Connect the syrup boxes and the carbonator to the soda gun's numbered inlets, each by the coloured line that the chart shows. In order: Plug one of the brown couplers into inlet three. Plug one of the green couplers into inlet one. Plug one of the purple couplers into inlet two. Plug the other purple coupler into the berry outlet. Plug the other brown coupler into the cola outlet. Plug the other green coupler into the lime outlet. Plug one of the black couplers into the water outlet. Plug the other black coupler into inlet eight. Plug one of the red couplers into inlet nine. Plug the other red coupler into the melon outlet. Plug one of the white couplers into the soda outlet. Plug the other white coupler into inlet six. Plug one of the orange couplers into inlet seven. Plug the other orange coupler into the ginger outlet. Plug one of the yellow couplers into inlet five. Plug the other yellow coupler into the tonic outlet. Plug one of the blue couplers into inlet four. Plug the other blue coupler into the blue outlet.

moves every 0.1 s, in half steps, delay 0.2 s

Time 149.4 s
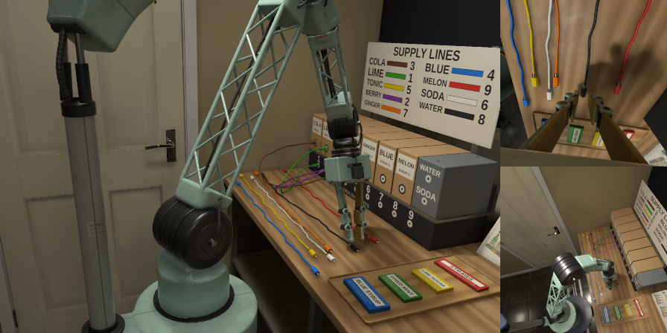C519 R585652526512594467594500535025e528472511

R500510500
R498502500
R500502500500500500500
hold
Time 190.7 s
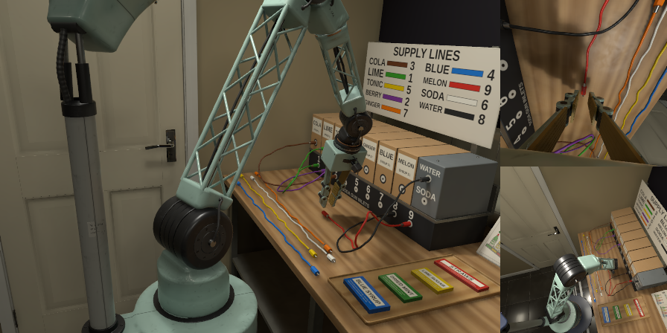C519 R575646582489594532405500468025e530472509

hold
hold
hold
R500522500500498500500
R502542500
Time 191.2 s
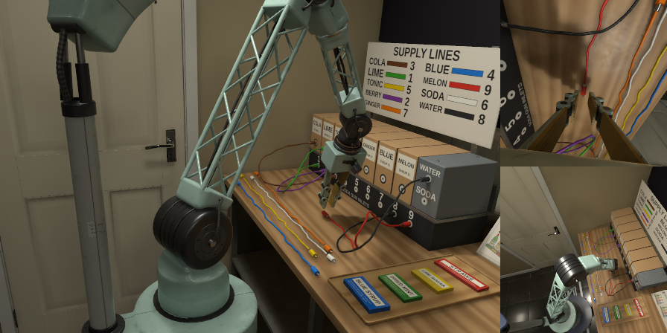C519 R575647582489594532405500469025e531473509

R502548500502498500500
R500534498
R502522500500498498500
R500510500
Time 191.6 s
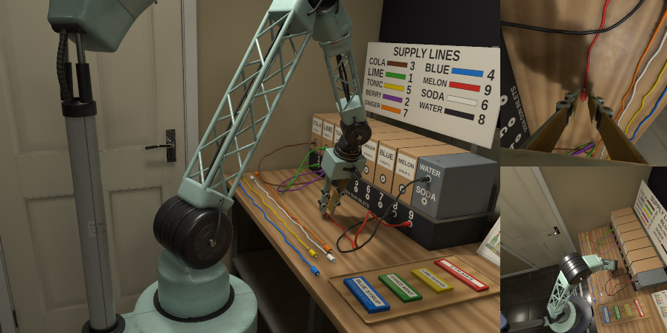C519 R575654582488594532406499467025e536476513

hold
R500502500
hold
R500502500500500500490
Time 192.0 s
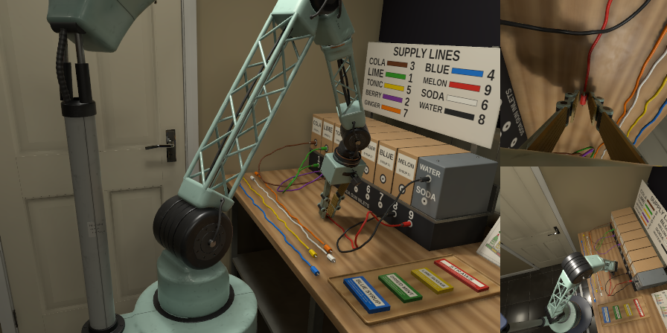C519 R575657582489594532406500466025e537478514

R500502500500500500490
R500502500500500500490
hold
R500500502500500500484
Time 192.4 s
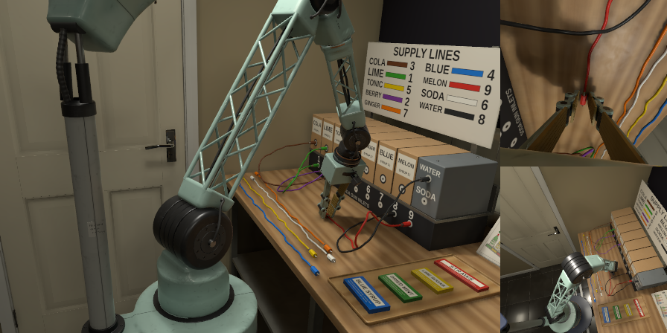C519 R576657582489594532406500466024e537478514

hold
R500500500
hold
hold
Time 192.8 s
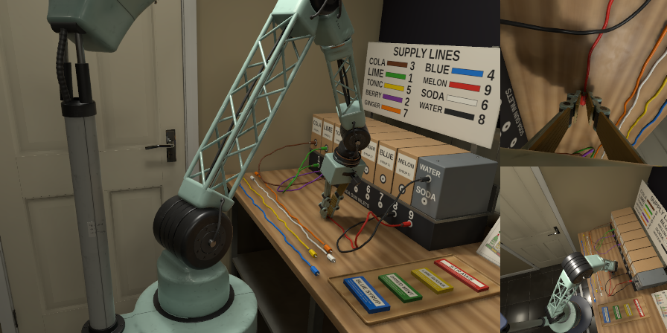C519 R575657582489594532406500466015e537478514

R500478500
R500450500
R501422496500504500500
R505410495500510500500
R510402487500516502500
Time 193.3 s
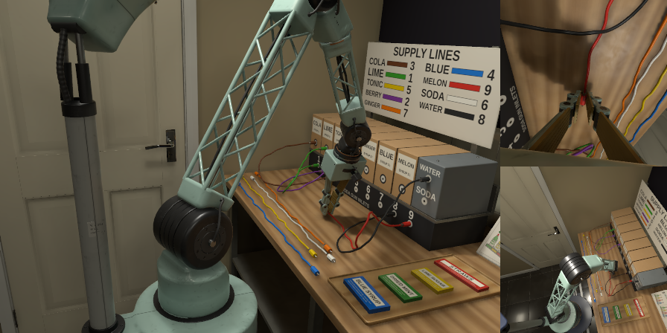C519 R575652582489594532406500466014e534475511

R515400482500522502500
R519400481500528502500
R519404479500532502500
R522416477498534500500
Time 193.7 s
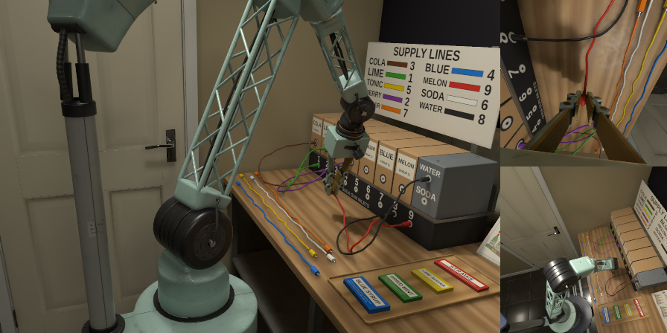C519 R578631579493594534402501478014e521465499

R522428475498534500500
R524444477498534500500
R524458477500536500500
R523470479500536500500
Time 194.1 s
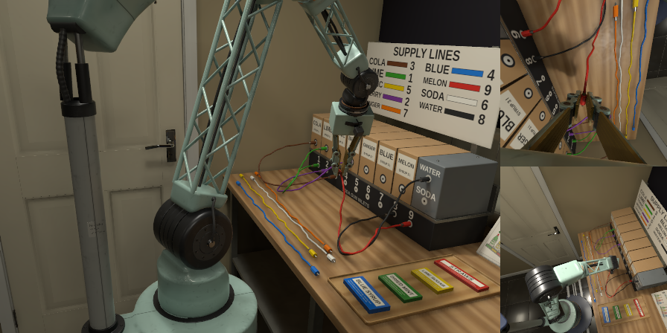C519 R582612574501594535400500504014e508459487

R524476477498536500500
R524484477498536500500
R522488477498536498500
R522490477498536498500
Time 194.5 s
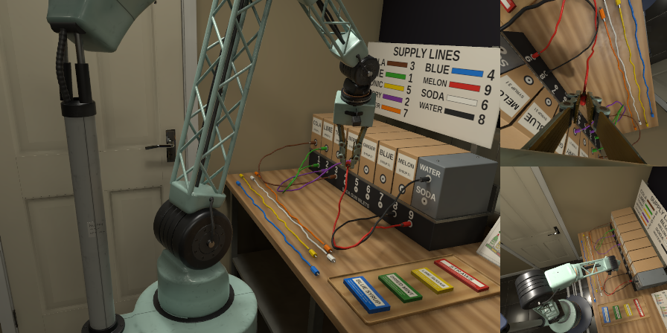C519 R587604569510594534405499531014e503456482

R522490477498536498500
R524490477498536500500
R524488477498536500500
R523484479498536500500
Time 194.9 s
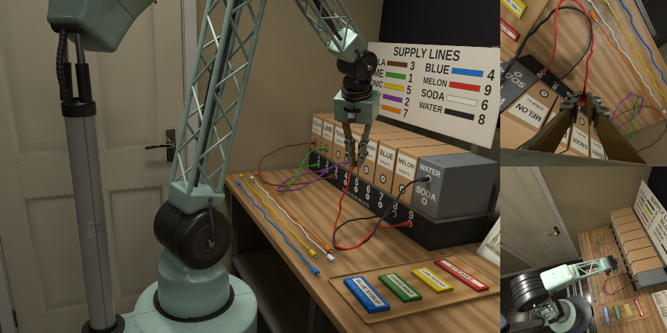C519 R592602564519594530417499556014e499455479

R521480479498536498500
R524474477496536497500
R524470477498536500500
R523466479498536500500
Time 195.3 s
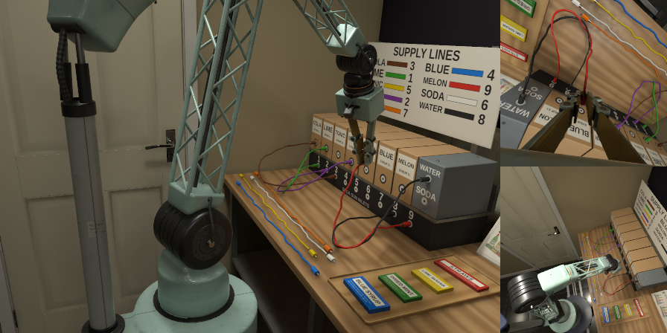C519 R597598559526594523435499576014e497455478

R527470482498534500500
R536506489498530500500
R547548497498522500500
R547580507498512498500
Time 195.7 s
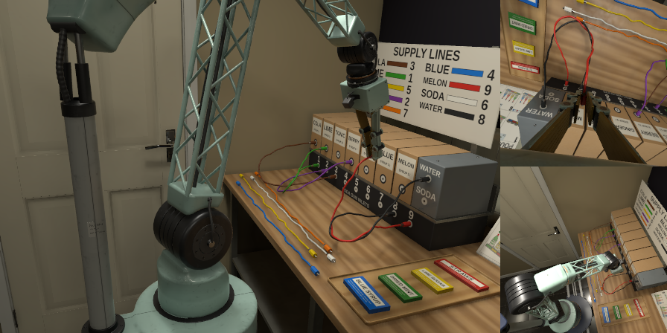C519 R603591554531594515458499591014e496454477

R539590510
R537592512
R535586511
R525564508
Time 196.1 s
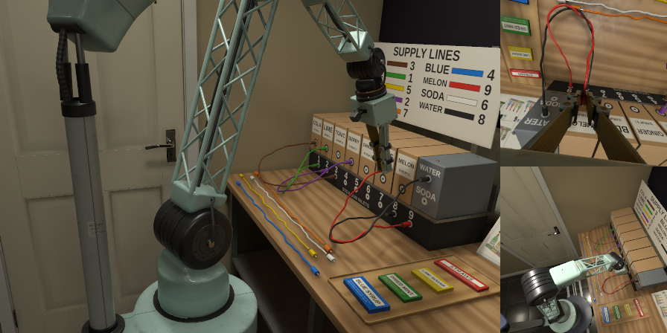C519 R612606555532594511469500595014e509459487

R514538504
R506520501
R504514503
R502508500
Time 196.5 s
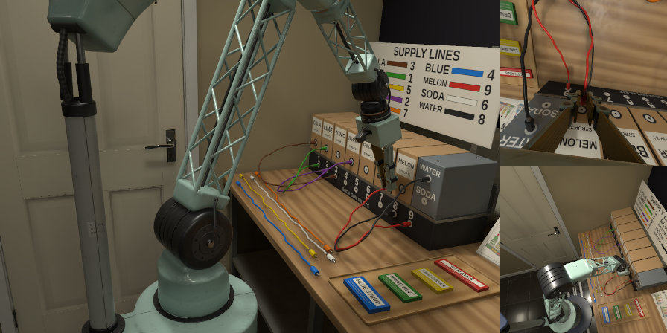C519 R618620557532594511469500595014e519463494

hold
hold
R500500500
hold
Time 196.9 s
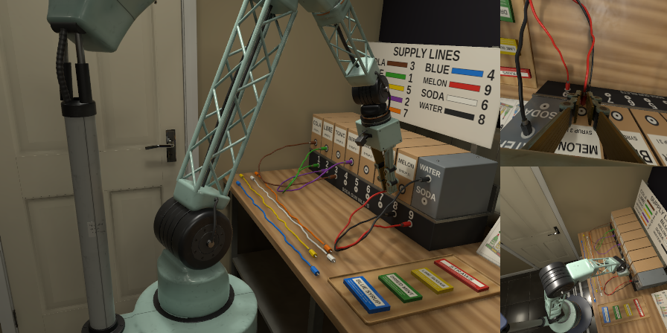C519 R619622557533594511468500595014e521464495

hold
R513500506
R527500510
R527500510
R519498507
R516500504
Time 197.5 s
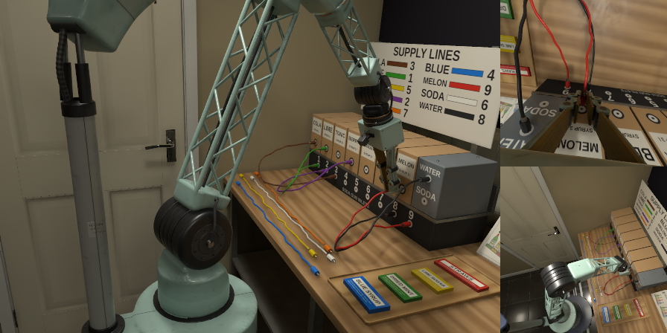C519 R622622558532594511468500595014e523465496

R516502504
R517498507
R519498507
R517500507
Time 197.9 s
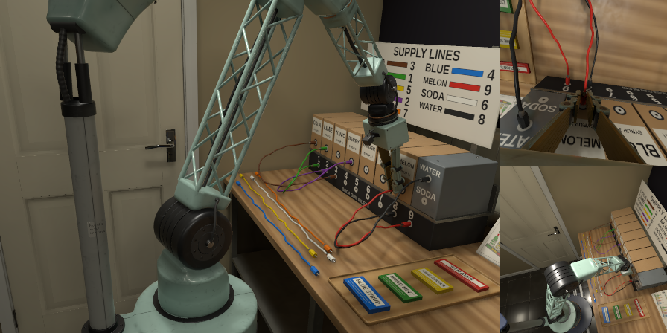C519 R625622559532594511468500595015e525466497

R512500504
hold
hold
R504500503
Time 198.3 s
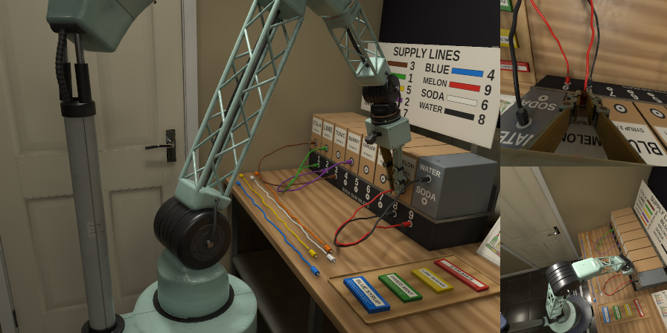C519 R626622560531595510468500595014e526467498

R498500500
R496500499
hold
hold
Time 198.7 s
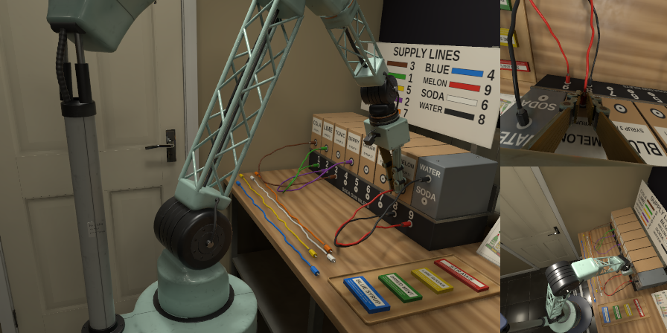C519 R626622560533594511469500595014e525466497

R500498498
R502500500498502500510
R502498500500500502500
hold
